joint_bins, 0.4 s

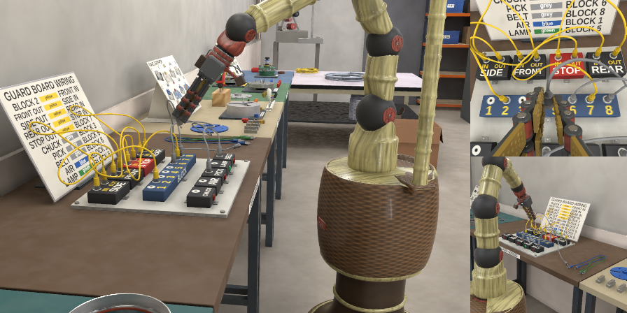R joints -16 -3 28 91 -29 37 55, 676 106 1061, 55 -14 -82, -32 -94 -6, 12. Torso joints 89. Base. Camera 851 1497 1322, -22 -94 -27, -97 23 1

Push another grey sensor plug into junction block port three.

104 137 154 108 43 128 219 0 128 128 128 128
